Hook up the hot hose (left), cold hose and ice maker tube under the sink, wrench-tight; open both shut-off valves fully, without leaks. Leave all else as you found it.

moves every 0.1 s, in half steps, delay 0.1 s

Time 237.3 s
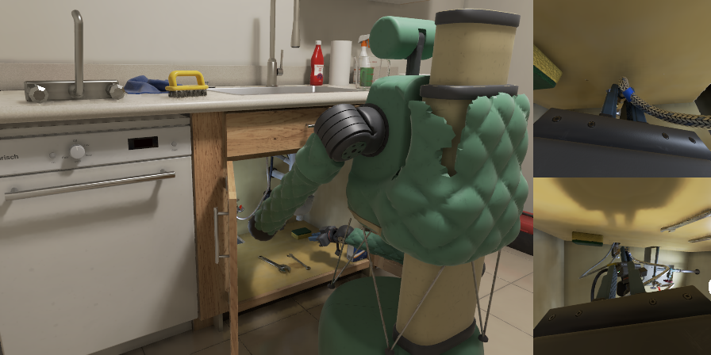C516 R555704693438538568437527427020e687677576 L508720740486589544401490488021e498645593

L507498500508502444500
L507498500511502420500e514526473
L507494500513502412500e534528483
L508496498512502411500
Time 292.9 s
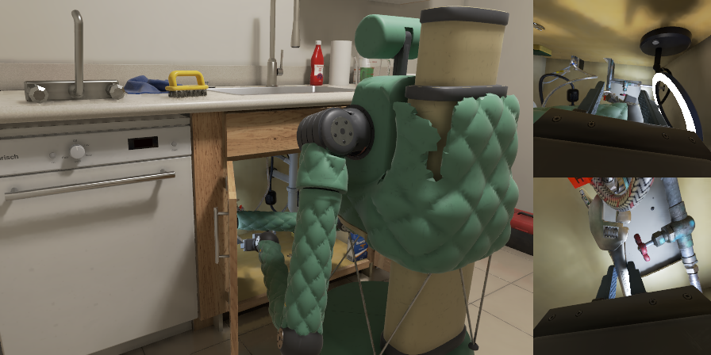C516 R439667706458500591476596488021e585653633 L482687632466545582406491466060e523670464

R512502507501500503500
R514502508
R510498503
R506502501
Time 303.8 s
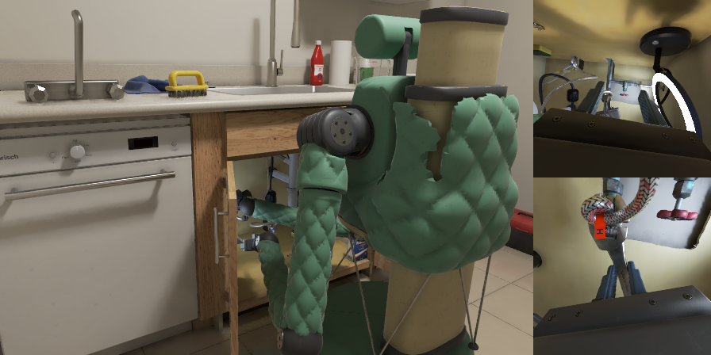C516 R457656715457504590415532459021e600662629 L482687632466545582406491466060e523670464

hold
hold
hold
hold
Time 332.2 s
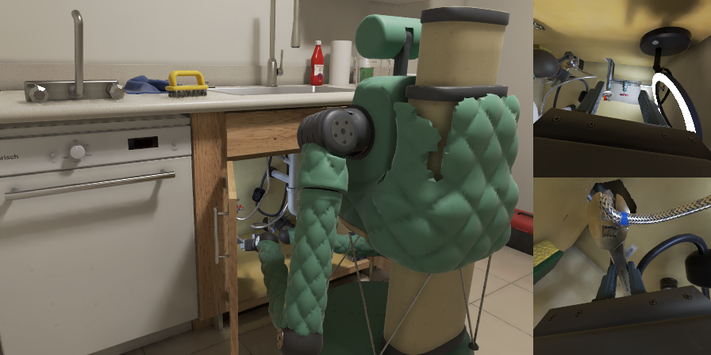C516 R521698741490499600413452491021e626674614 L482687632466545582406491466060e523670464

R528514503497500543500
R528518503497502543500
R527518502496502542500
R522518502497500540500
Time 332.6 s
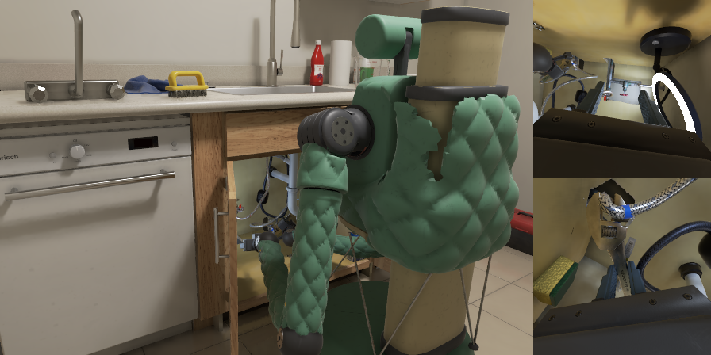C516 R526702741490499600430429492021e629674614 L482687632466545582406491466060e523670464

R520516502498500534500
R513510501498502522500
hold
hold
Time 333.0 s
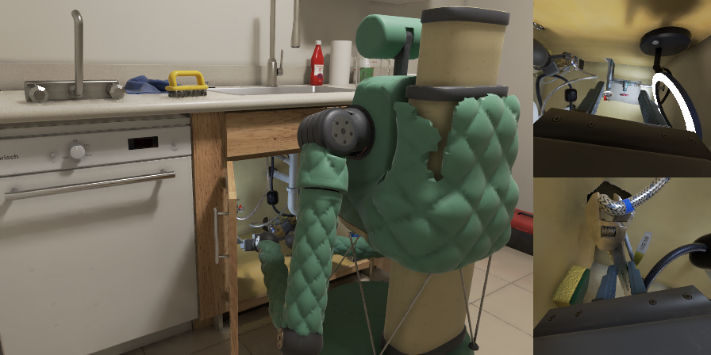C516 R528705742490499599444417493021e631674614 L482687632466545582406491466060e523670464

hold
hold
hold
hold
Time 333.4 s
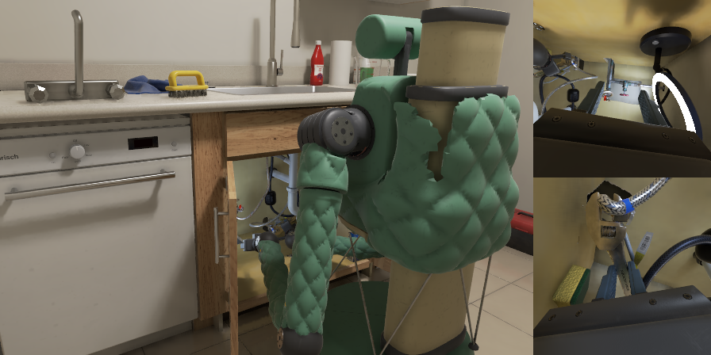C516 R528705742490499599444417493021e631674614 L482687632466545582406491466060e523670464

hold
hold
hold
hold
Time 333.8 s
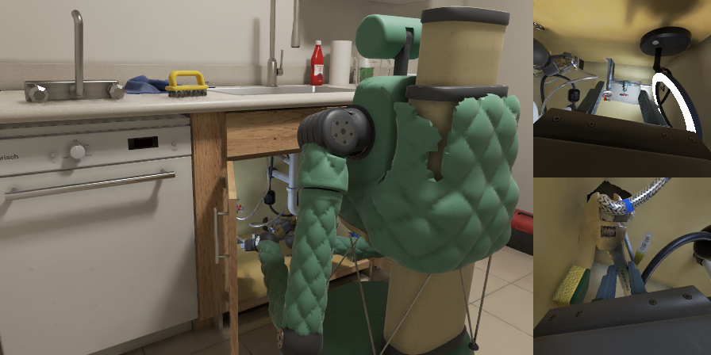C516 R528705742490499599444417493021e631674614 L482687632466545582406491466060e523670464

hold
hold
hold
hold
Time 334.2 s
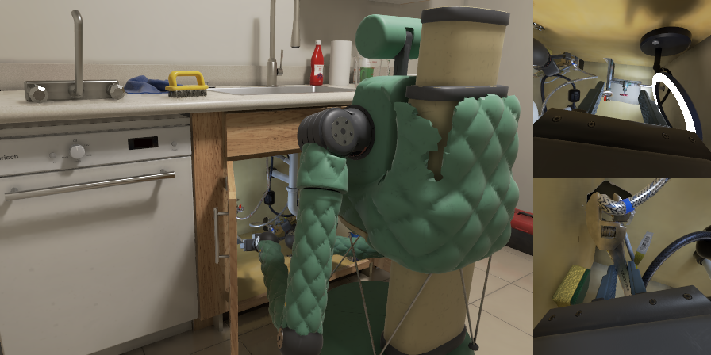C516 R528705742490499599444417493021e631674614 L482687632466545582406491466060e523670464

hold
hold
hold
hold
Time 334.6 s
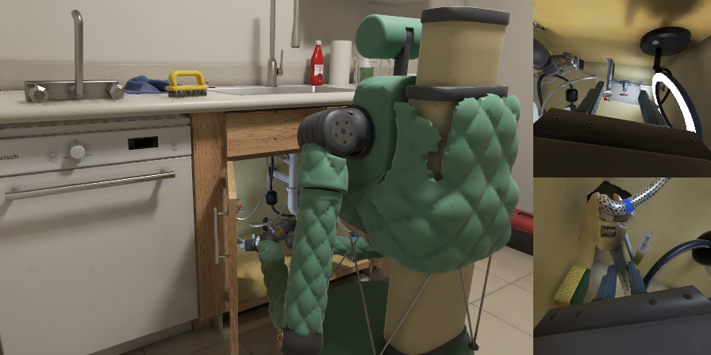C516 R528705742490499599444417493021e631674614 L482687632466545582406491466060e523670464

hold
hold
hold
hold
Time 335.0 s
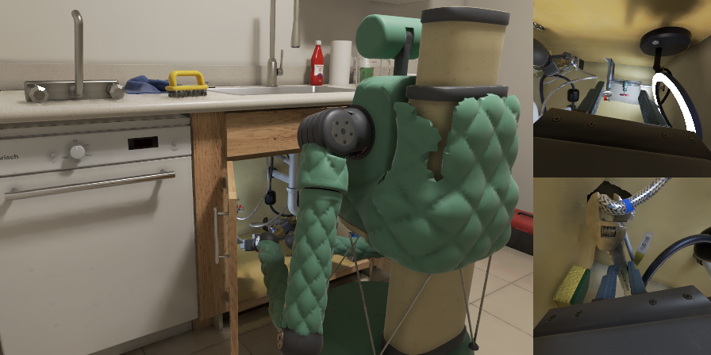C516 R528705742490499599444417493021e631674614 L482687632466545582406491466060e523670464

hold
hold
hold
R503490499501502491500
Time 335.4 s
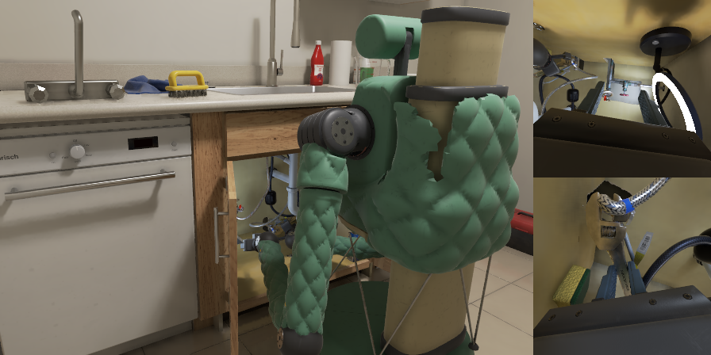C516 R528705742490499599444417493021e631674614 L482687632466545582406491466060e523670464

R501484498501502482500
R503482499
R507488500
R513490501502500501500
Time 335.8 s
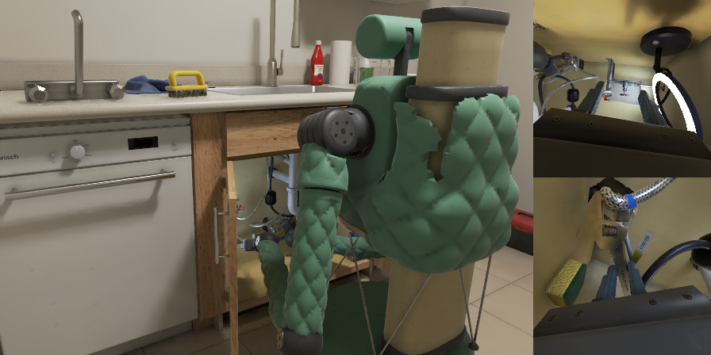C516 R529703742491500600437423494021e631674613 L482687632466545582406491466060e523670464

R521488501
R523486500
R524486503
R517490503
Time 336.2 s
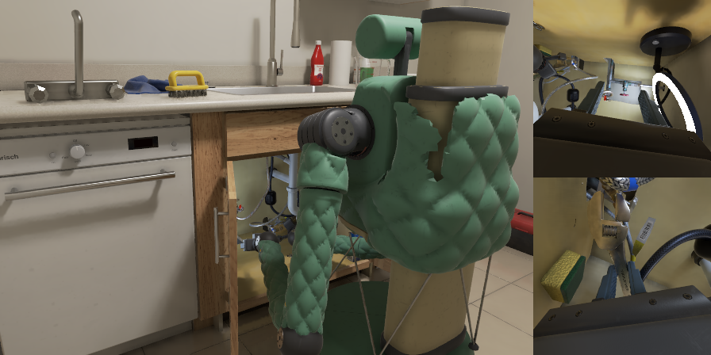C516 R533702742491499600437422493021e635675613 L482687632466545582406491466060e523670464

hold
R501498498
hold
R500496500
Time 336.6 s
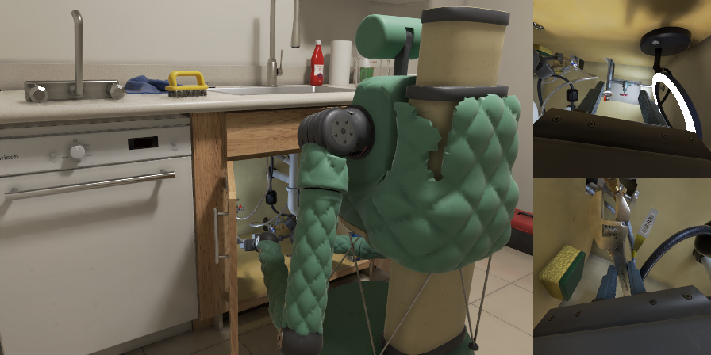C516 R534702742491499600437422493021e636675612 L482687632466545582406491466060e523670464

hold
hold
hold
R489482498502500480500
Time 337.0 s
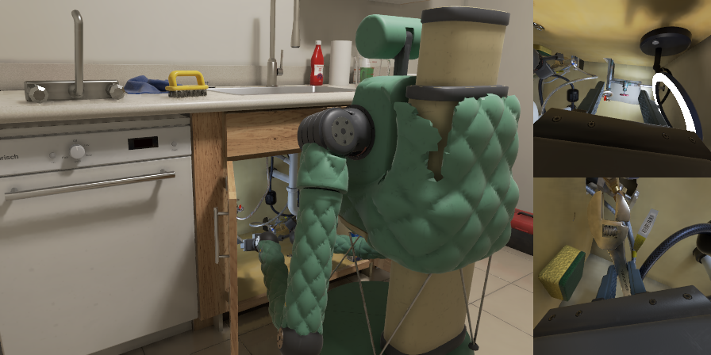C516 R534701742491499600437422493021e636675613 L482687632466545582406491466060e523670464

R474468496505500461500
R461456495506502448500
R455456496506502440500
R449456495508502437500
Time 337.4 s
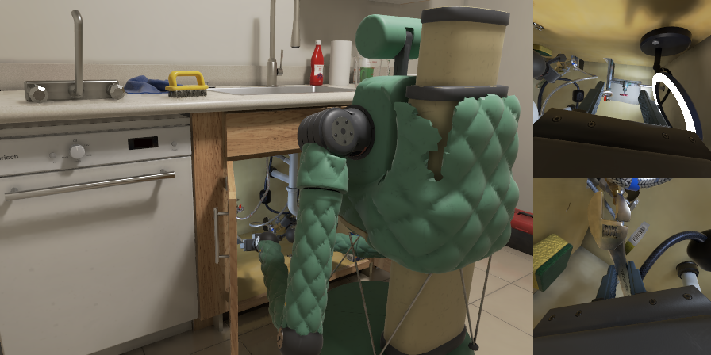C516 R528696741491499600417444492021e633675613 L482687632466545582406491466060e523670464

R446462493508502437500
R441470493508502437500
R440476494507502439500
R445484495505500445500
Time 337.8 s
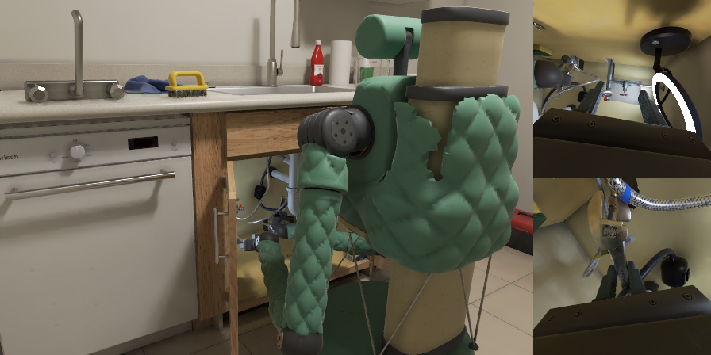C516 R517690740491498600401487491021e625673614 L482687632466545582406491466060e523670464

R453490497505500454500
R469500498503500472500
R487504499502502489500
R501506503500504500500
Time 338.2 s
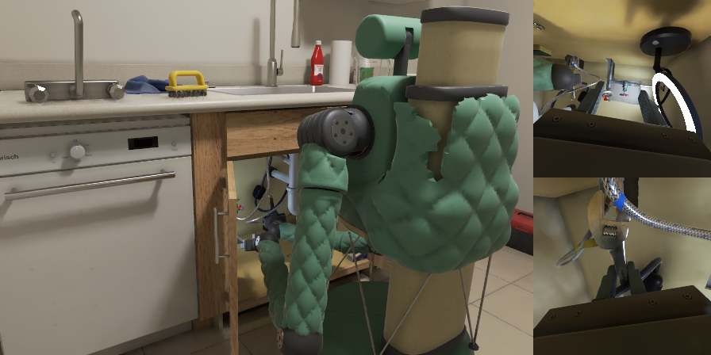C516 R508689739491497600402516491021e617671616 L482687632466545582406491466060e523670464

R502502504499506502500
R499500502500498500500
R497498498502492501500
R504500500500500504500
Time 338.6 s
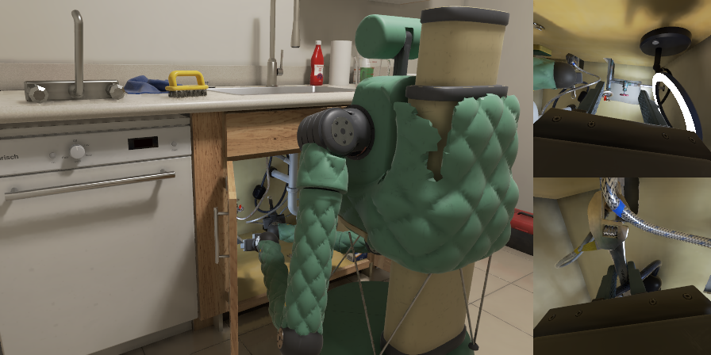C516 R508691739491497600402517491021e616671616 L482687632466545582406491466060e523670464

R507500504497510505500
R499502502500502500500
R492504498501490494500
R497504498500492496500
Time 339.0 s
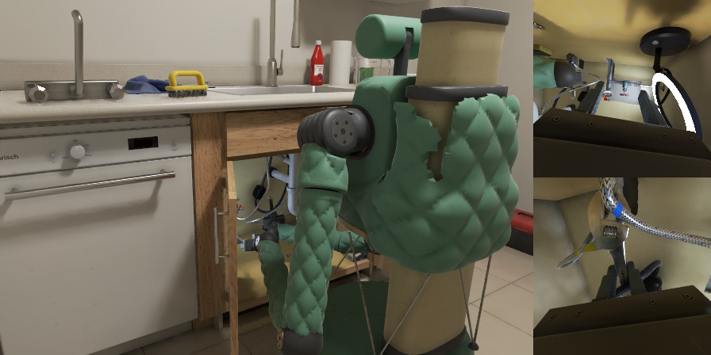C516 R508691739491497600402515491021e616671616 L482687632466545582406491466060e523670464

R503500502500504500500
hold
R503498502499504502500
hold
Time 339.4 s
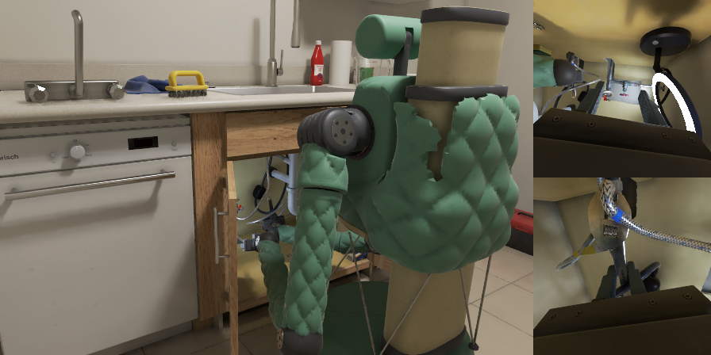C516 R507692739491497600402516491021e616671617 L482687632466545582406491466060e523670464

hold
R500502500500500496500
R497506501
R499510502
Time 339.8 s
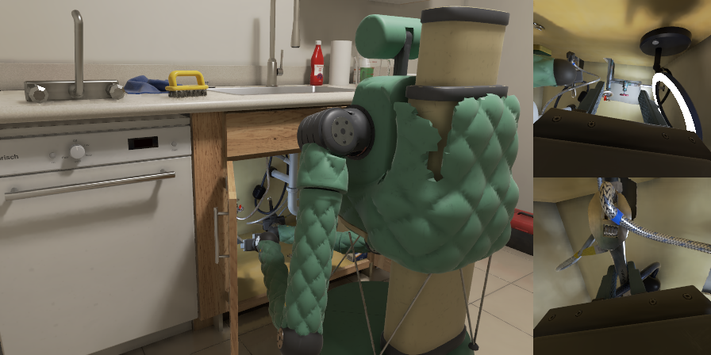C516 R507693739491497600402516491021e616671617 L482687632466545582406491466060e523670464

R502508501499502502500
R512504500498500511500
R521498501498500522500
R528496503498500531500
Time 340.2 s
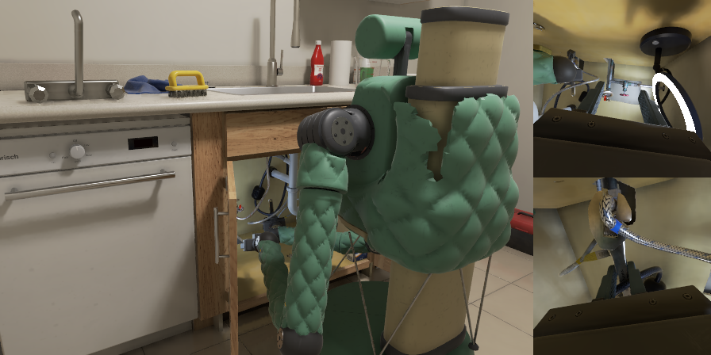C516 R508695739490497599401511491021e616671617 L482687632466545582406491466060e523670464

R533498504496502537500
R535500505496502537500
R536502503496502537500
R536504503497502540500
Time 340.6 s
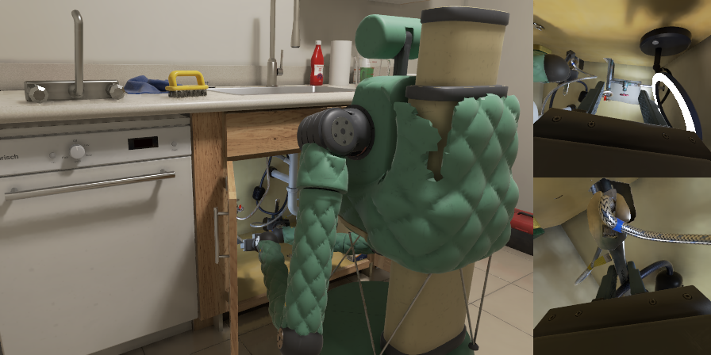C516 R513695740490498599401486490021e620672616 L482687632466545582406491466060e523670464

R536506503496502542500
R536508503496502542500
R536510503497502540500
R531510502496502537500
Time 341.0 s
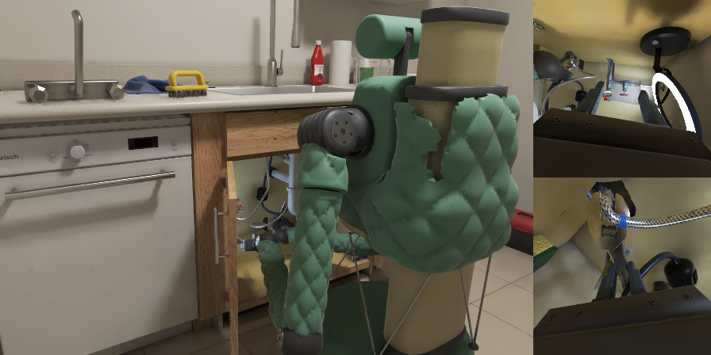C516 R519697740490498599409460490021e625673616 L482687632466545582406491466060e523670464

R528510503496502533500
R524508503498502522500
R522506502
hold
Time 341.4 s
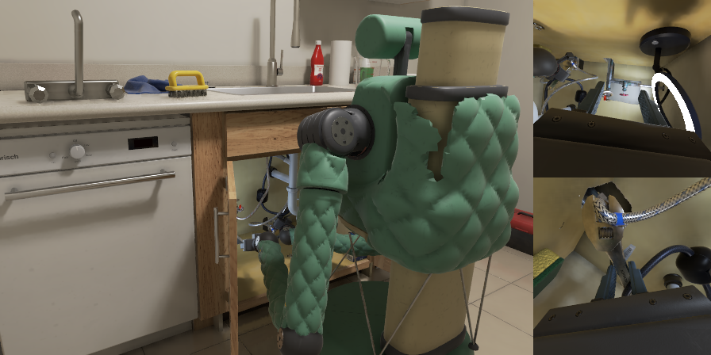C516 R520698741488498599417446488023e628673616 L482687632465545582406491466060e523670464

hold
hold
hold
hold
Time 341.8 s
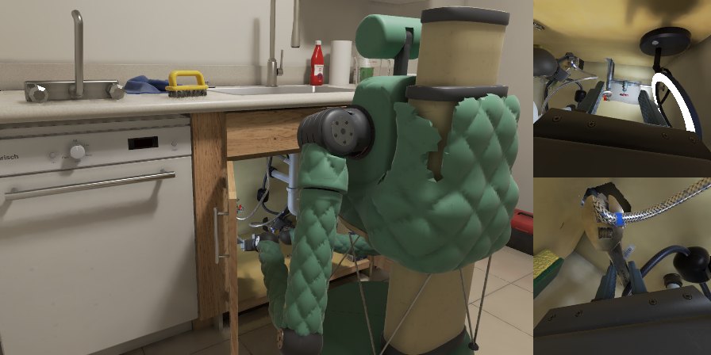C516 R520698741488497599417446488023e628673616 L482687632466545582406491466060e523670464

hold
hold
hold
hold
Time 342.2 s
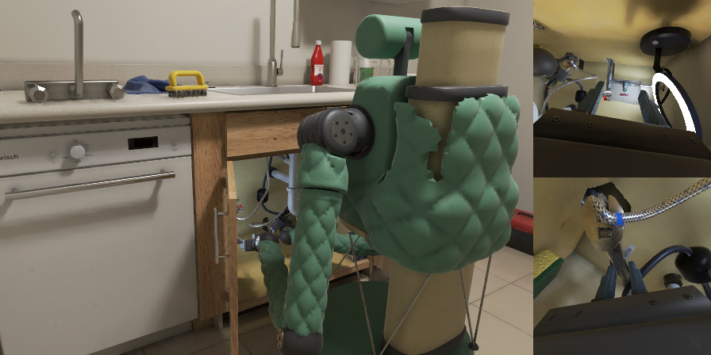C516 R520698741488497599417446488023e628673616 L482687632466545582406491466060e523670464

hold
hold
hold
hold
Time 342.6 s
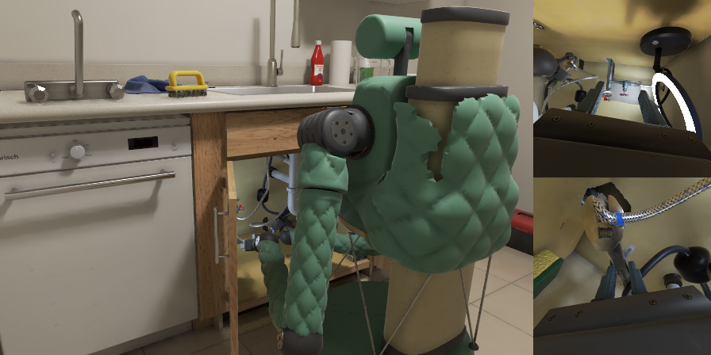C516 R520698741487497599417446488023e628673616 L482687632466545582406491466060e523670464

hold
hold
hold
R527508502497508510500
R528510503496508514500
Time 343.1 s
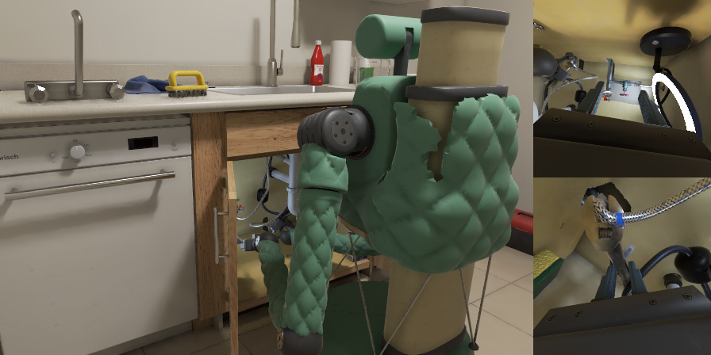C516 R520698741487497599417446488023e628673616 L482687632466545582406491466060e523670464

hold
hold
hold
hold
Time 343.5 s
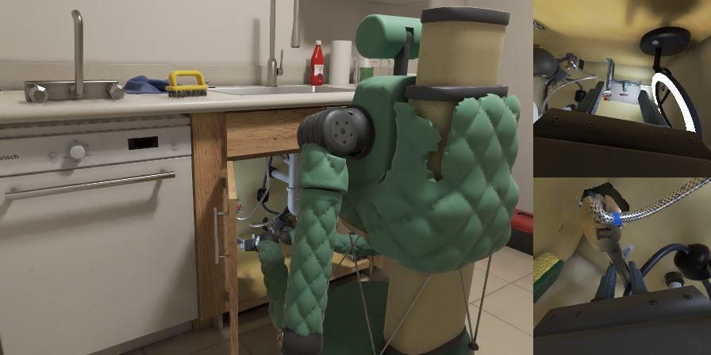C516 R520698741487497599419443488024e628673616 L482687632466545582406491466060e523670464

hold
R512500500500508481500
R498490499503510457500
R498486499502508466500
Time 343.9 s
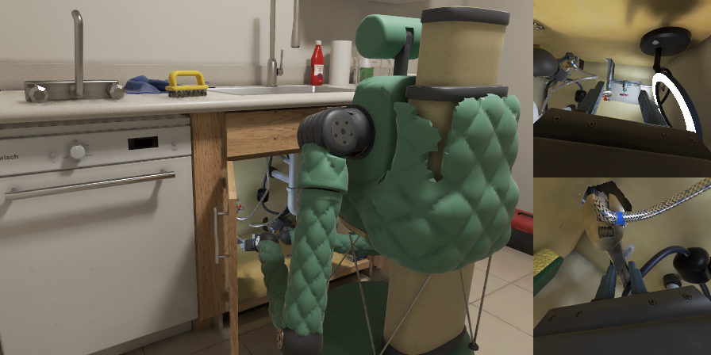C516 R520698741489497599413451489021e628673616 L482687632466545582406491466060e523670464

R504484500
R513486501
R516482500
R518478501
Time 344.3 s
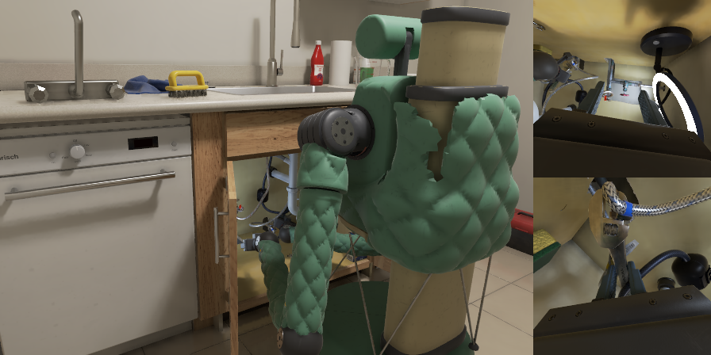C516 R522695741491498600409460491021e627674615 L482687633466545582406491466060e523670464

R518476501
R512480503
hold
hold
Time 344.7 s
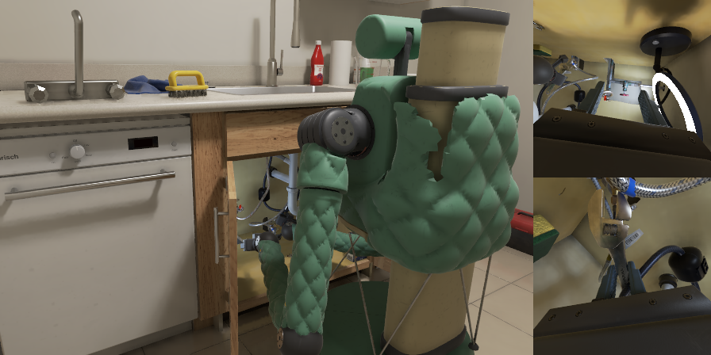C516 R524692741491499600409460491021e630674614 L482687632466545582406491466060e523670464

hold
hold
hold
hold
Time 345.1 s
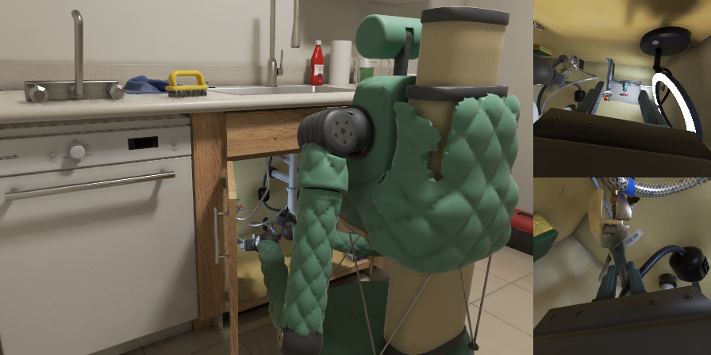C516 R524692741491498600409460491021e630674614 L482687632466545582406491466060e523670464

hold
hold
hold
R518504501499500521500
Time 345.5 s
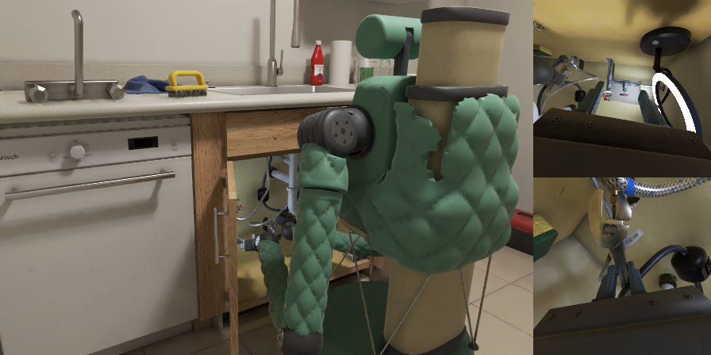C516 R524692741491498600409460491021e630674614 L482687632466545582406491466060e523670464

R537514504497498540500
R551526505496498553500
R552534506494498560500
R555544505495500562500
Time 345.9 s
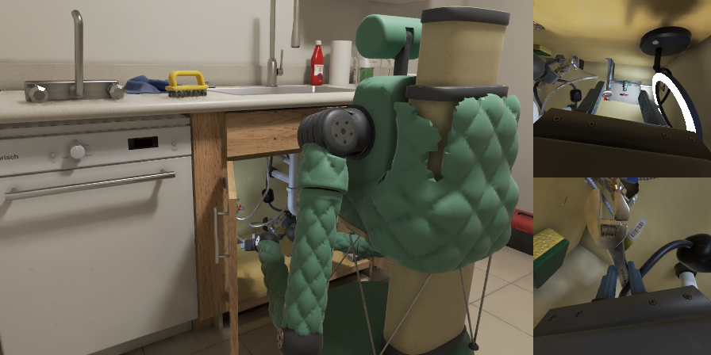C516 R531696742490499599423436491021e635675613 L482687632466545582406491466060e523670464

R548542501494500557500
R533532480493502538500
R517516456
R495504431502500501500
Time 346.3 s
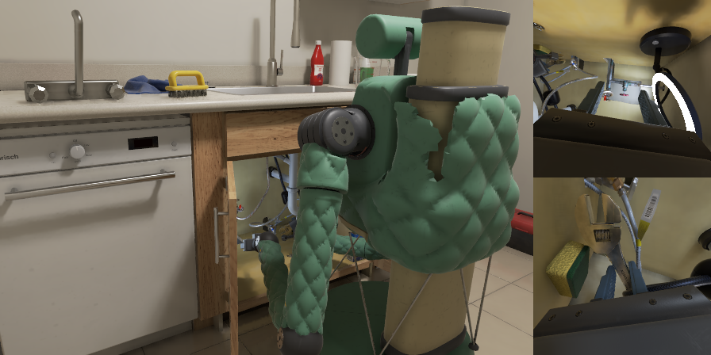C516 R539702740490498599446416493024e641675612 L482687632466545582406491466060e523670464

R480496418506494494500
R462490412509490489500
R452480417512486484500
R442476418515482479500
